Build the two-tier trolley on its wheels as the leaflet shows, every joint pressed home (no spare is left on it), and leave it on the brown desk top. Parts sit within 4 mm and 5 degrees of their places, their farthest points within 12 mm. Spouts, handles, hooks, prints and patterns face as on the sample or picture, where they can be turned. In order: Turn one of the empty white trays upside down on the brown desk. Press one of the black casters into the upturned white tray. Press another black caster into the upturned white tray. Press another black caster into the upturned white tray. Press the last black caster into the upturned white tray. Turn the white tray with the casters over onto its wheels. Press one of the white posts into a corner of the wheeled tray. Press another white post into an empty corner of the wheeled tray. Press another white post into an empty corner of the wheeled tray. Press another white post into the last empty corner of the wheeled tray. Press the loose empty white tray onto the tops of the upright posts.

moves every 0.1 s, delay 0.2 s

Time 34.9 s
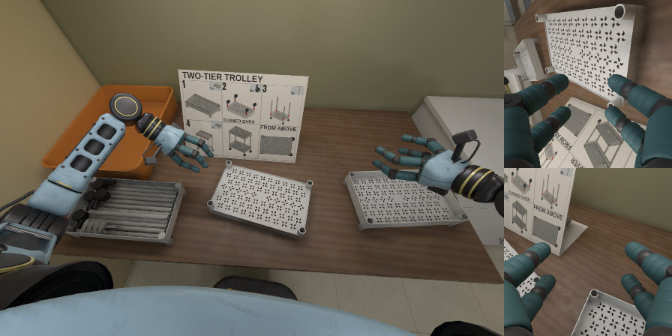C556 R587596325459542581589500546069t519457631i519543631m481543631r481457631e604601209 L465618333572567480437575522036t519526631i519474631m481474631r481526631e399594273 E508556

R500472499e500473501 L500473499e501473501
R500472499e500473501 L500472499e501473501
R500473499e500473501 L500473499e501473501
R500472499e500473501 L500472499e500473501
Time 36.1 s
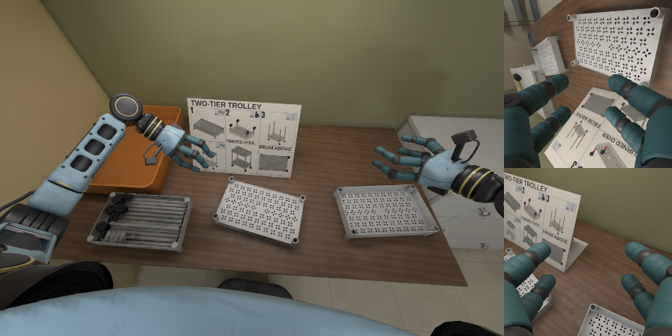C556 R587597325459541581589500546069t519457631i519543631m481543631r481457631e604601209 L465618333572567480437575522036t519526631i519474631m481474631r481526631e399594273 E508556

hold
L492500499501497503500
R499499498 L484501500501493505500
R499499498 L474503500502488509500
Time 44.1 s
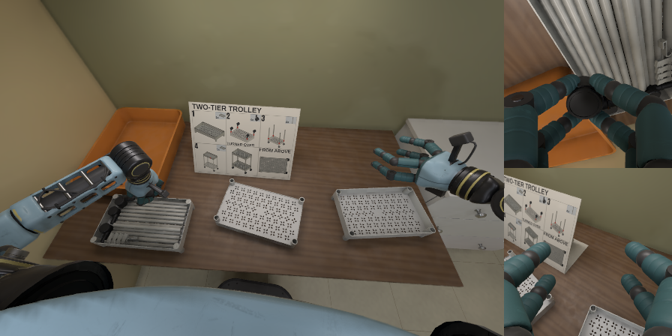C556 R587598325459542581589500545069t519457631i519543631m481543631r481457631e604602209 L415649322473596508454494412007t520509628i519485630m481489629r481508628e387587258 E508556

L568497506522502505500
L567498506523504503500
L566499505523507501500
L564500504522508498500
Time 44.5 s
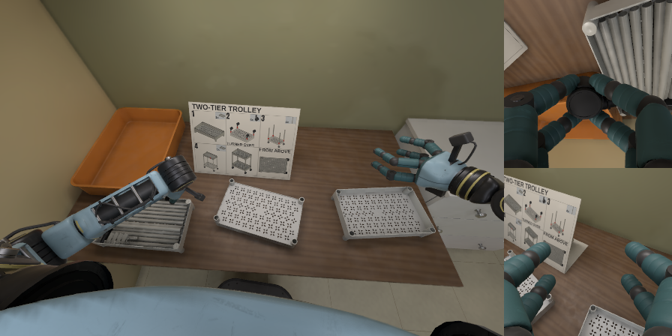C556 R587598325459542581589500545069t519457631i519543631m481543631r481457631e603602209 L440648326462587531456512411007t520509628i519485630m481489629r481508628e400601263 E508556

L562501503521509497500
L560502502521510496500
L560502501520511495500
L560503501519512494500
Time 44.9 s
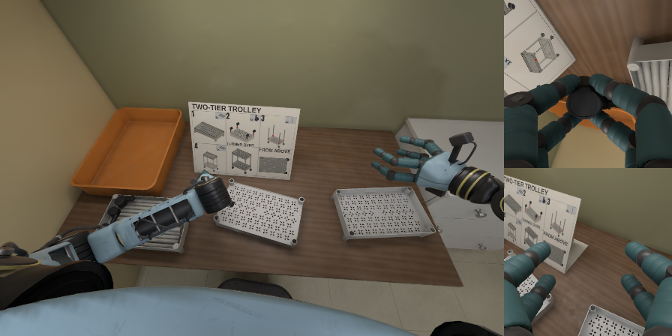C556 R587598325459541581589500545069t519457631i519543631m481543631r481457631e603602209 L462647329465576555449534421007t520509628i519485630m481489629r481508628e412609265 E508556

L560504500518513492500
L560505500517514491500e523506502
L559506499516515490500t497477486i501542467m501536472r501467475e521505503
L558506498513517489500e519503504
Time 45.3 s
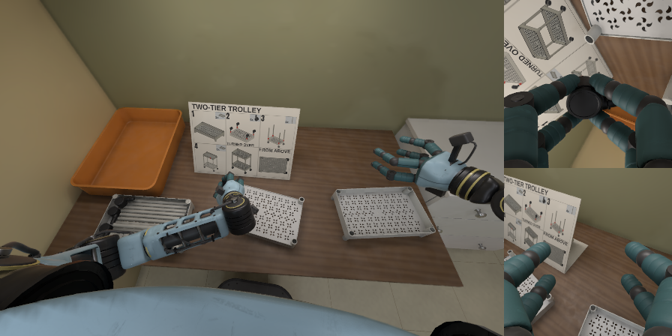C556 R587598325459541581589500545069t519457631i519543631m481543631r481457631e603602209 L483648330477563574443554437007t520509628i519485630m481489629r481508628e423613265 E508556

L556507496511518489500e516503503
L553508495508519488500
L550509495506519487500
L546509495504519487500
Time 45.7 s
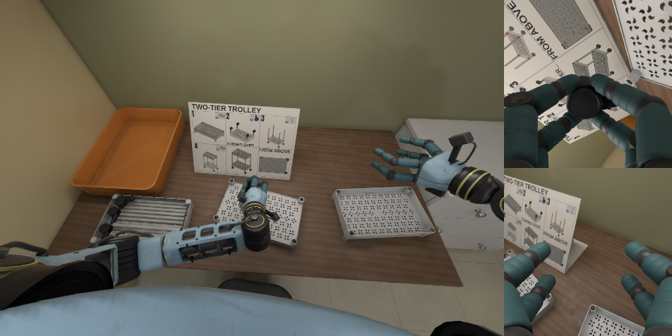C556 R587598325459541581589500545069t519457631i519543631m481543631r481457631e603602209 L503649330498550586442569458007t520509628i519485630m481489629r481508628e430615266 E508556

L544509494502520487500i501542467m501536472r501467476
L542509494501520487500
L541509493500520487500e505497509
L539509494500520487500e506496510
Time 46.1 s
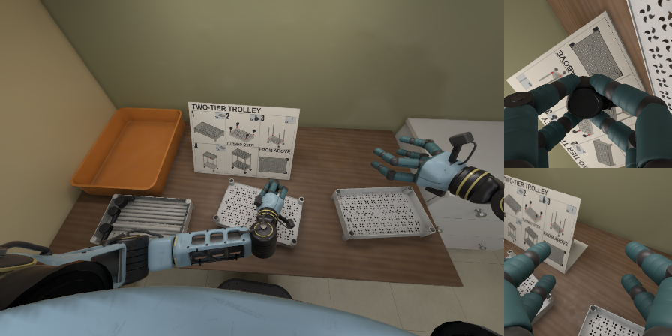C556 R586598325459541581589500545069t519457631i519543631m481543631r481457631e603602209 L521651329523543587445580475007t520509628i519485630m481489629r481508628e434615267 E508556

L539510494500520487500e508497510
L538511495500519487500i501542467m501536472r501467476e512498508
L537513496500518488500i501542467m501536472r501467476e516498507
L528517499500514491500i501542467m501536472r501467476
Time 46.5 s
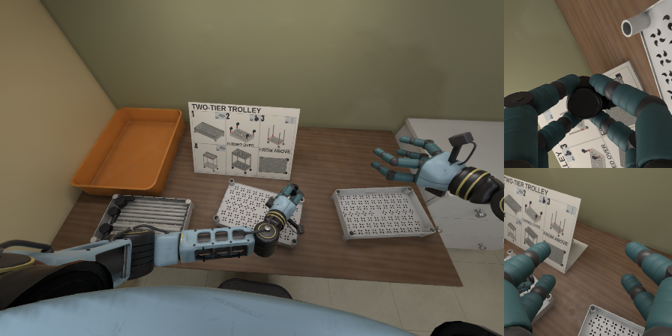C556 R586598325459541581589500545069t519457631i519543631m481543631r481457631e603602209 L536653327548536580454588488007t520509628i519485630m481489629r481508629e437614270 E508556

L519522502499509495500i501542467m501536472r501467476
L509520503i501542467m501536472r501467476
Li501542466m501536472r501467476
Li501542466m501536472r501467476
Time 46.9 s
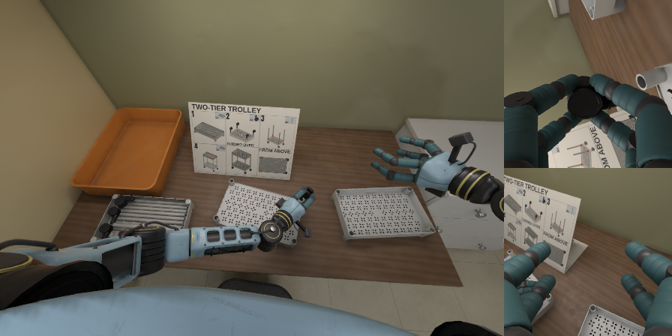C556 R586598325459541581589500545069t519457631i519543631m481543631r481457631e603602209 L547657325564529571463593495007t520509628i519485630m481489629r481508629e443614271 E508556

Li501542466m501536472r501467476
Li501542466m501536472r501467476
Li501542466m501536472r501467476
Li501542466m501536472r501467476
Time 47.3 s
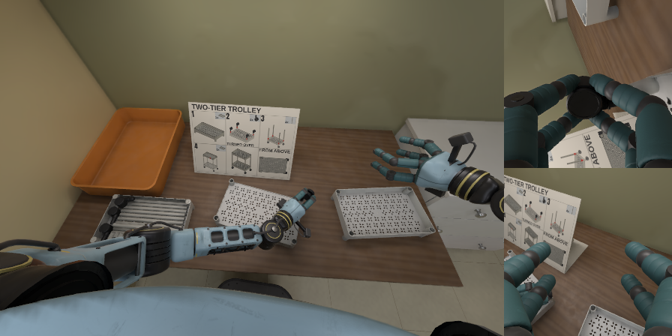C556 R586598325459541581589500545069t519457631i519543631m481543631r481457631e603602209 L549661326566530570463593495007t520509628i519485630m481489629r481508629e445614271 E508556

Li501542466m501536472r502467476
L498499500i501542466m501536472r502467476
L498499501i501542466m501537472r502467476
Li501542466m501537472r502467476
Li501542466m502536472r502467477
Li501542466m502536472r502467476
Li501542466m502536472r502467476
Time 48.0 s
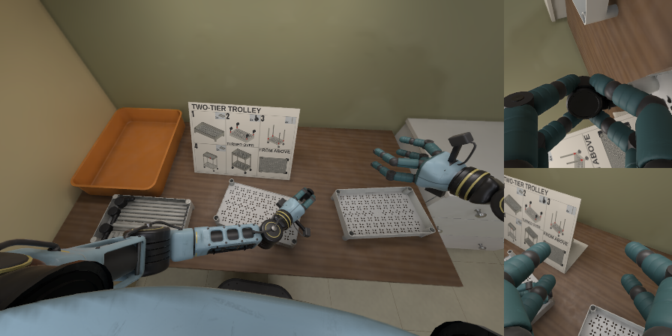C556 R586598325459541581589500545069t519457631i519543631m481543631r481457631e603602209 L549661327565530569463593495007t520509629i519485630m481489629r481508629e445614271 E508556

Li501542466m502536472r502467476
L499500499500500499500i501542466m502536472r502467477
L499502499499500498500i501542466m502536472r502467477
L500504500498499498500i501542466m502536472r502467477
L501504501i502542466m502536472r502467477
L502503502i502542466m502536472r502467477
L502502502500500499500t497477487i502542466m502536472r502467476
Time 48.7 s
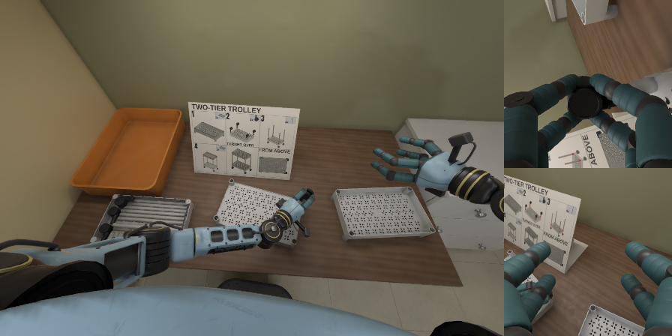C556 R586598325459541581589500545069t519457631i519543631m481543631r481457631e603602209 L549662327566529569465593494007t520509629i519485630m481489629r481508629e445614271 E508556

L502501503i502542465m502536471r502467476
L502501503i502543465m502536471r502467476
L502501503501500499500i502543466m502536472r502467477
L501502502503500498500i502543466m502536472r502468477
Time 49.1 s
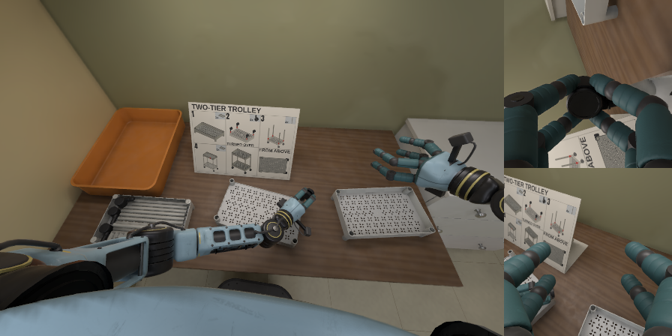C556 R586598325459541581589500545069t519457631i519543631m481543631r481457631e603602209 L550663328566529570466594493008t520509629i519485630m481489629r481508629e447614271 E508556

L499503500505500495500i502543465m502536471r502468476
L497504497508500492500i502543465m502537472r502468477
L495505495511500490500i502543465m502537472r502468477
L494506494512500489500i502543465m502537472r502468477
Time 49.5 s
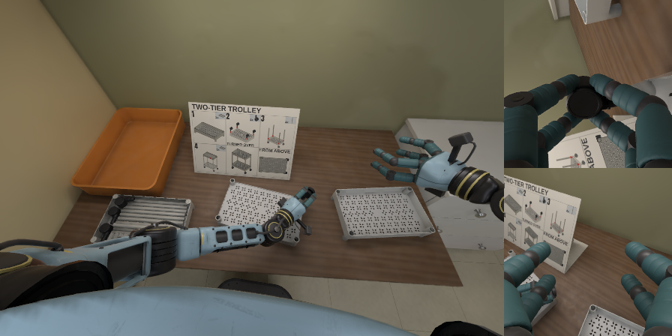C556 R586598325459541581589500545069t519457631i519543631m481543631r481457631e603602209 L550663329566526570468595496008t520509629i519485630m481489629r481508629e448614272 E508556

L494506493511500490500i502543465m502537471r502468477
L494506494508501491500i502543465m502537471r502468477
L495506494506501493500i502543465m502538471r502469478
Li502543465m502538471r502469478
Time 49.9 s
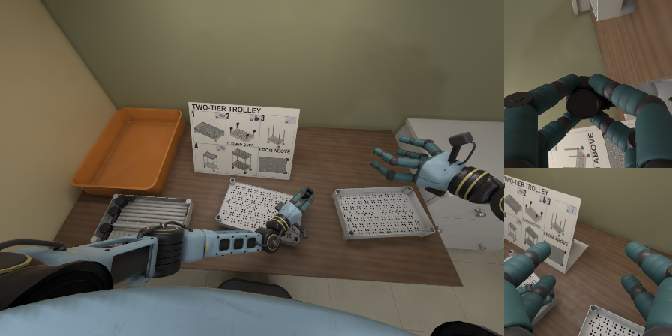C556 R587598325459541581589500545069t519457631i519543631m481543631r481457631e603602209 L550663328568510573478597507007t520508628i519485630m481488630r481507628e453613272 E508556

Li502543465m502538470r502469478
Li502543465m502538470r502469478
Li502543465m502538470r502469478
Li502543465m502538470r502469478
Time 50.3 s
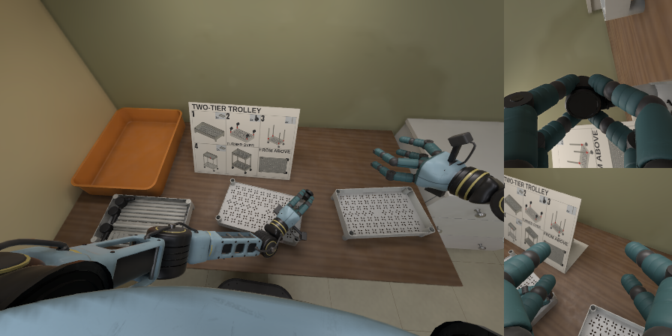C556 R587598325459541581589500546069t519457631i519543631m481543631r481457631e603602209 L549663327569499573486598515007t520508628i519485630m481488630r481507629e456613271 E508556

Li502544464m502538470r502470478
L498503499t497479488i502544464m502538470r502470478
L499499499i502544464m502538470r502470478
L499496499i502544464m502538470r502470478
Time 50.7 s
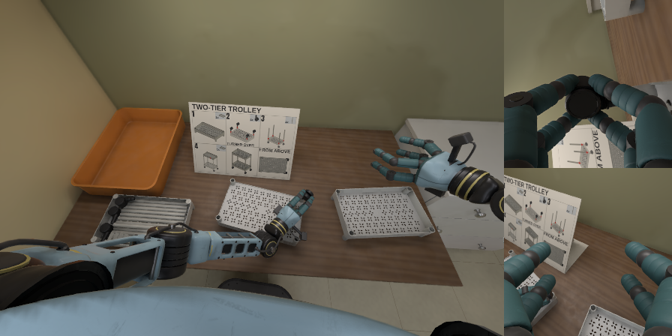C556 R587598325459541581589500545069t519457631i519543631m481543631r481457631e603602209 L549663327569499573486598515007t520508628i519484630m481488630r481507629e456613271 E508556

L499493499i502544464m502538470r502469477
L499491499i502543464m502537470r502469477
Li502543465m502537471r502469477
Li502543465m502537471r502469477
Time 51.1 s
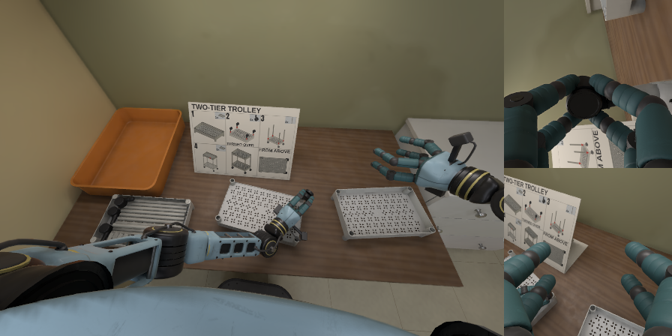C556 R586598325459541581589500546069t519457631i519543631m481543631r481457631e603602209 L548662326569501573485598513008t520509628i519485630m481489630r481507629e454613271 E508556

Li502543465m502537471r502469477
L499499500i502543465m502537471r502469477
Li502543465m502537471r502469477
Li502543464m502537471r502468477
L499500500498500502500i502543464m502537471r502468477
L500499501496500504500i502543464m502537471r502469477
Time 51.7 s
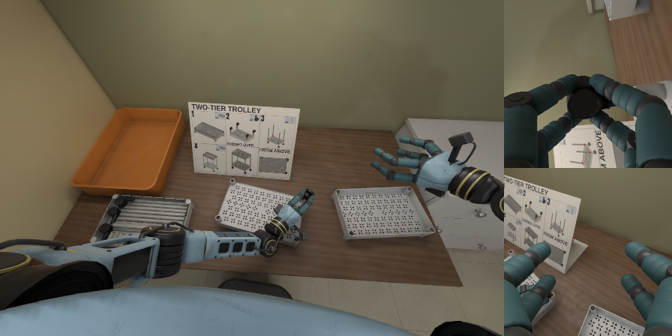C556 R586598325459541581589500545069t519457631i519543631m481543631r481457631e603602209 L548661326569500573485598514008t520509628i519485630m481489630r481507629e452613271 E508556

L500499502494500507500i502543464m502537471r502468477
L501498502493500508500i502543464m502537471r502468477
L500499502492500508500i502543464m502537471r502468477
L501498501492500508500i502543464m502537470r502468476
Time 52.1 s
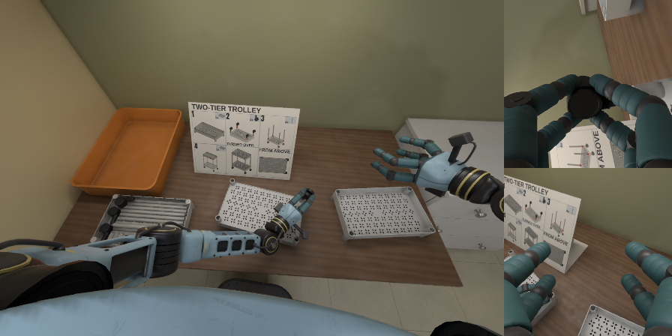C556 R586598325459541581589500546069t519457631i519543631m481543631r481457631e603602209 L549661327568507573480598509008t520509628i519485630m481489630r481507629e451614271 E508556

L501498502492500508500i502543464m502537470r502468476
L501498502493500508500t497478488i502543464m502537470r502468476
L501498502493500507500i502543464m502537471r502468477
L501498502492500507500i502543464m502537471r502468477
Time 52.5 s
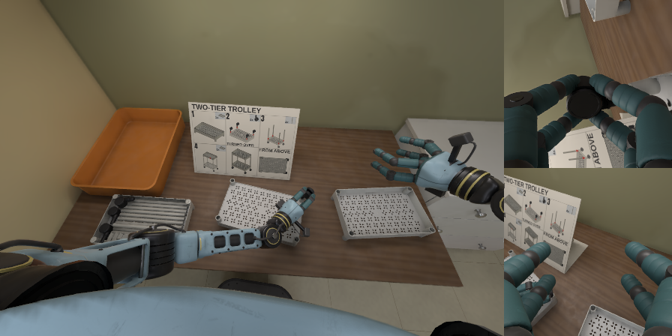C556 R586598325459541581589500546069t519457631i519543631m481543631r481457631e603602209 L549661328567521571471596500008t520509628i519485630m481489630r481507629e447614270 E508556

L501498503492500507500i502543464m502537471r502468477
L502498503492500508500i502543464m502537470r502468476
L502498502493500508500i502543464m502537470r503468476
L501498501493500507500i502543464m502537470r503468476
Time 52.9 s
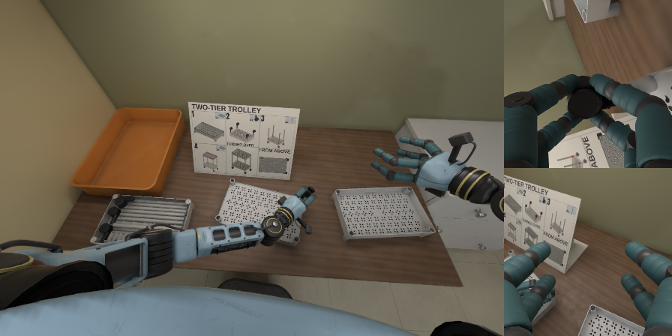C556 R586598325459541581589500545069t519457631i519543631m481543631r481457631e603602209 L550661329565533569463592491008t520509629i519485630m481489630r481507629e446614270 E508556

L501501501495500505500i502543464m502537470r503468476
L501503501i502543464m502537470r503468476
L502504502i502543464m502537470r503468476
L502504502i502543464m502537471r503468477
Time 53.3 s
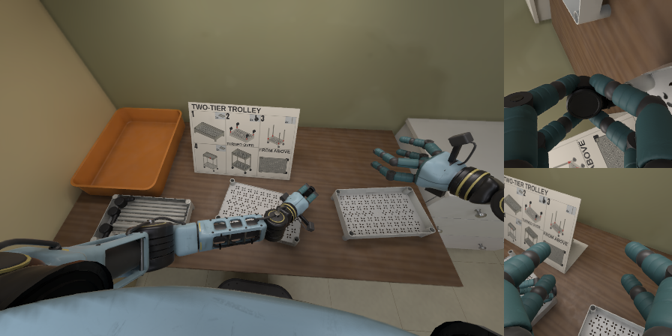C556 R586598325459541581589500545069t519457631i519543631m481543631r481457631e603602209 L551661330562542566456588485008t520509629i519485630m481489629r481507629e447613273 E508556

L502503502i502543464m502537471r503468477
L502502502i502543464m502537471r503468477
L501502502501500499500i502543464m502537471r503468477
L500502502503500497500i502543464m502537471r503468477
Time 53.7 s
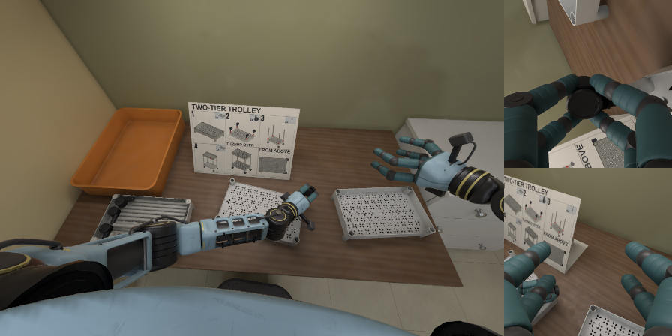C556 R586598325459541581589500545069t519457631i519543631m481543631r481457631e603602209 L551663330562543566455588484008t520509629i519485630m481489630r481507629e448613274 E508556

L499502500507500494500i502543464m502537471r503468477
L497502499510500491500i502543464m502537471r503468477
L496503496512500488500t497479489i502543464m502537471r503468477
L494504494514500487500i502543464m502537471r503468477
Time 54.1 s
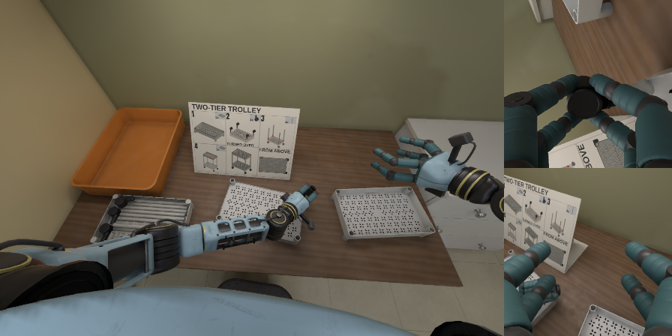C556 R586598325459541581589500545069t519457631i519543631m481543631r481457631e603602209 L552663332563537568459590489008t520509629i519485630m481489630r481507629e450613272 E508556

L494505492514501486500i502543464m502537471r503468477
L494505492514501487500i502543463m502537470r503468476
L495504493511501488500i502543463m503537470r503468476
L495504494509501491500i502543463m503537470r503468476
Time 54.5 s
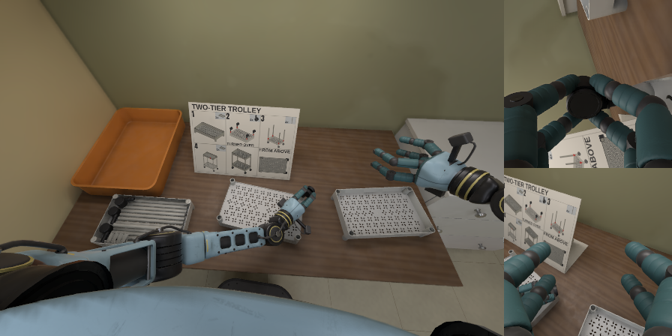C556 R586598325459541581589500545069t519457631i519543631m481543631r481457631e603602209 L551664330567517572472596503008t520509629i519485630m481489630r481507629e452615269 E508556

Li502543464m503537471r503468477
L497502497i502543464m503537471r503468477
L498501498500500499500i502543463m503537470r503468476
Li502543463m503537470r503468476
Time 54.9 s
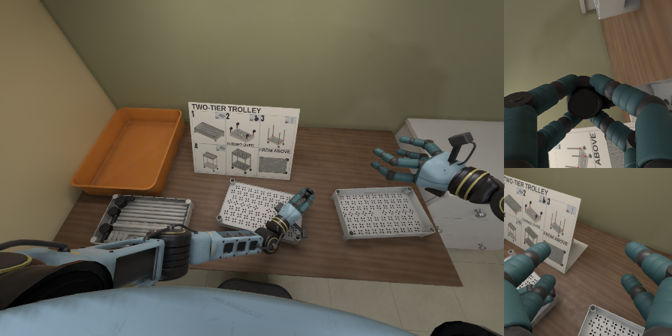C556 R586598325459541581589500545069t519457631i519543631m481543631r481457631e603602209 L550664329568503573481597513008t520509629i519485630m481489629r481507629e456613270 E508556

Li502543463m503537470r503468476
L499501499500500500500i502543463m503537470r503468476
Li502543463m503537470r503468476
Li502543463m503537470r503468476
Li502543463m503537470r503468476
L499502499i502543463m503537470r503468476
L498504499i502543463m503537470r503468476
L498505499t499488495i502528484m502523487r502481489
L498504499t500499500i500503499m500502499r500498499
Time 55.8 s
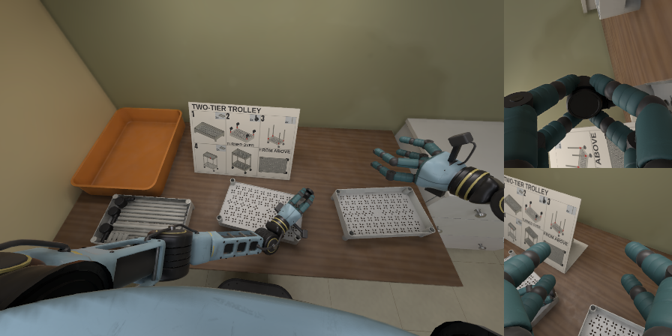C556 R586598325459541581589500545069t519457631i519543631m481543631r481457631e603602209 L550664329568502573482597514008t520509629i519485630m481489629r481507629e457613270 E508556

L499503499t500502500i500498500m500498500r500502500
L499501499499500501500t499504500i500497500m500497500r500504500
L499500499496500504500t499507501i500497500m500496500r500510501
L498499498490499509500t499509502i500496500m500494501r500514502
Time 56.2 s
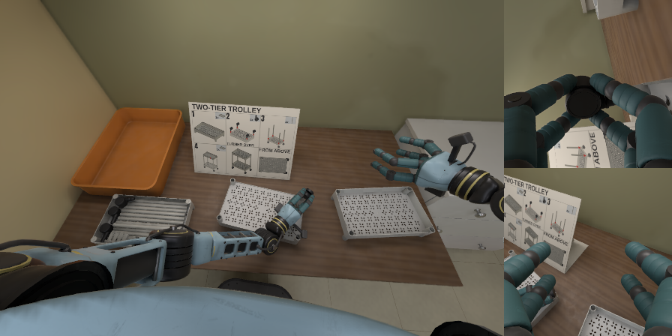C556 R587598325459541581589500545069t519457631i519543631m481543631r481457631e603602209 L549665329568502573482597514012t520510629i519482631m481486630r481508629e458613270 E508556

L498498499485499513500t499508502i500497500m500494501r500515503
L498496499483500515500t499504501i500497500m500495501r500508502
L499494499486501513500m500496501r500502501e487509479
Lm500497500r500499500
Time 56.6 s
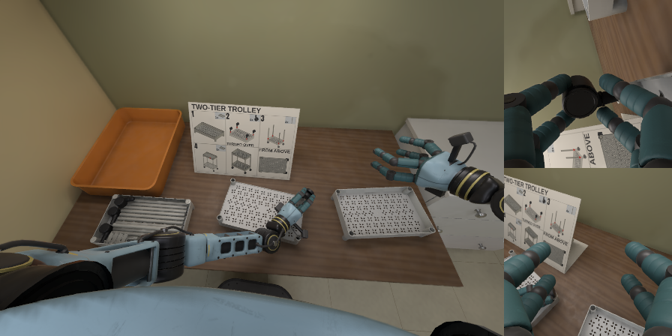C556 R586598325459541581589500546069t519457631i519543631m481543631r481457631e603602209 L549666328567515573474596504027t519519631i519476631m481480631r481519630e452615268 E508556

L500496499497501503500i500501500m500499500
Li500504500m500502500
Lt500495500i500505500m500505500r500494500
Li500505500m500505500
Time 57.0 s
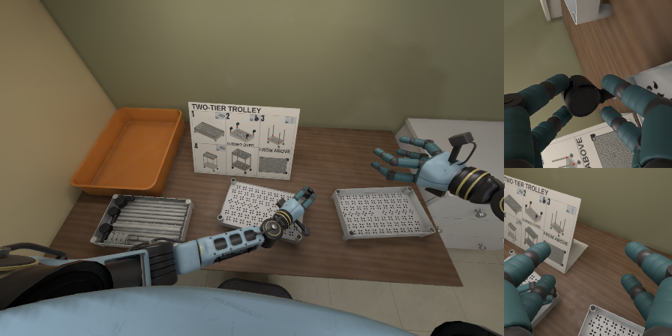C556 R586598325459541581589500546069t519457631i519543631m481543631r481457631e603602209 L549665328565531570463593493029t519520631i519475631m481477631r481522631e449617263 E508556

L499500499t500495500i500505500m500506500r500494500
Lt500495500i500505500m500506500r500494500
Lt500495500i500505500m500506500r500494500
Lt500499500i500500499m500500499r500494500
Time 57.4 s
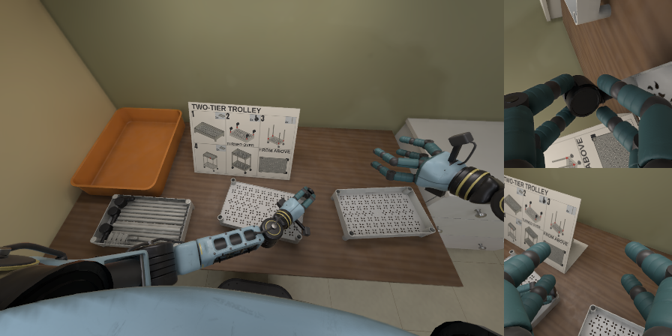C556 R586598325459541581589500546069t519457631i519543631m481543631r481457631e603602209 L549665328565531569463593493020t519516631i519480631m481481631r481516631e449617263 E508556

Lt500499499i500502499m500503498r500498499
Lt500489495i500519493m500520492r500484492
Lt500478488i500535481m500536480r500469480
Lt500477488i500538479m500537478r500468479
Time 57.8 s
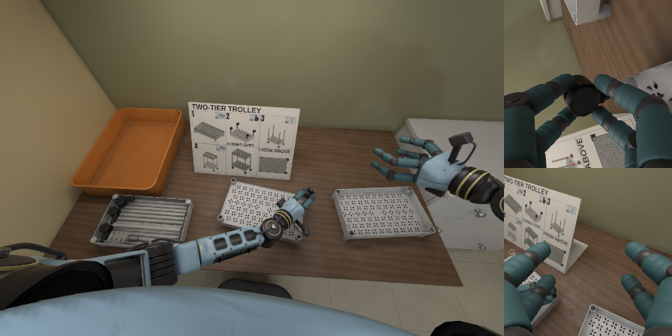C556 R586598325459541581589500545069t519457631i519543631m481543631r481457631e603602209 L549665328565531569463593493017t519513631i519480631m481482631r481512632e449617263 E508556

Lt499475485i500541474m500538475r500468477
L499503499t498474484i500544469m500539472r500467475
L499505499t498474483m500541469r500466473
L499506499t498474484
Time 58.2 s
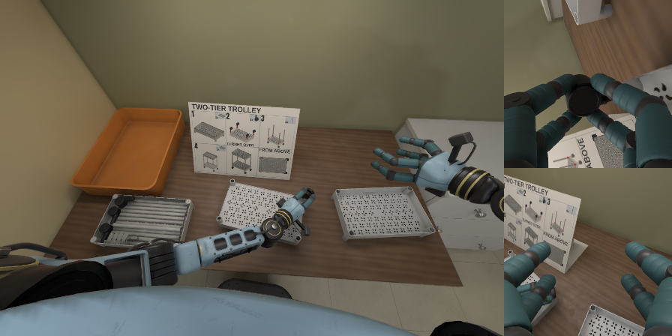C556 R586598325459541581589500546069t519457631i519543631m481543631r481457631e603602209 L549664328565531569463593493012t520510629i519482631m481487630r481506629e449617263 E508556

L498506499r500467474
hold
hold
hold
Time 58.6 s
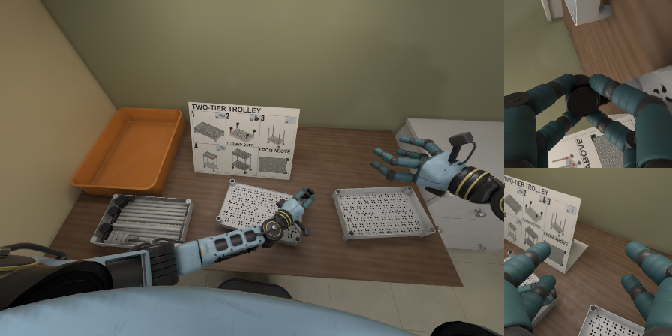C556 R586598325459541581589500545069t519457631i519543631m481543631r481457631e603602209 L550665328565530570464593493011t520508628i519481631m481487630r481505629e449617263 E508556

L499508499i500545468
L499512499
L499515500
L499515500t498476486r501468475
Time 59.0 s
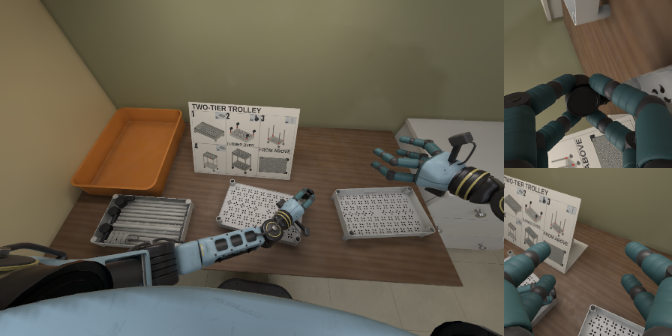C556 R587598325459541581589500545069t519457631i519543631m481543631r481457631e603602209 L549666328565530570464593494011t520508628i519481631m481487630r481505629e450617263 E508556

L499513500
L498511500
hold
Lt498476484r500466471
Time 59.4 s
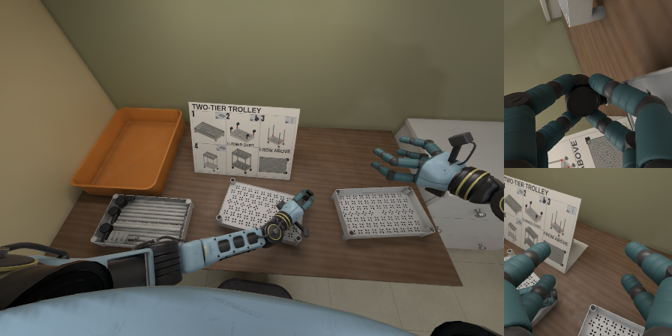C556 R587598325459541581589500545069t519457631i519543631m481543631r481457631e603602209 L550669329565529570464593494011t520508628i519481631m481487630r481505628e452616264 E508556

hold
L498509500
hold
hold
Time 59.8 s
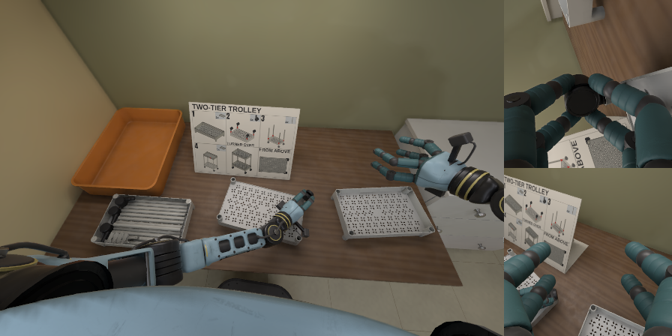C556 R587598325459541581589500545069t519457631i519543631m481543631r481457631e603602210 L550669329565529570465593494011t520508628i519481631m481487630r481504628e452616265 E508556

hold
L498503499
L498499499t499481490i500537479m500533479r500474481
L498498500t499493497i500514495m500513495r500490495
L499498500t500501500i500499500m500498500r500501500
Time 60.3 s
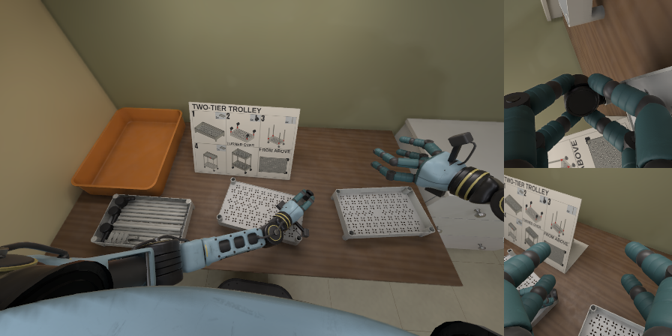C556 R587598325459541581589500545069t519457631i519543631m481543631r481457631e603602210 L550669329565529570465593495011t521508628i519480631m481487630r481503628e452616265 E508556

Lt499503500i500496500m500496500r500503500
Lt499504499i500494500m500494500r500504499
Lt499518501i500484500m500482500r500523501
Lt498522501i500483499m500480500r500528501
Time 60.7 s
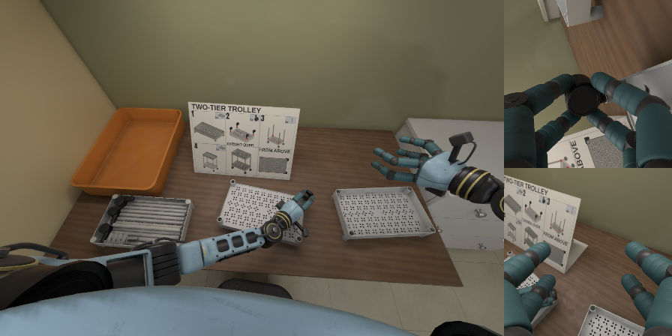C556 R586598325459541581589500546069t519457631i519543631m481543631r481457631e603602209 L549668328565531569463593493016t521510629i519479631m481486630r481506629e450617263 E508556

Lt498518501i500491499m500488500r500523501
Lt499509501i500502500m500497500r500509501
Lt499505501r500501501
Lt499504501r500498501
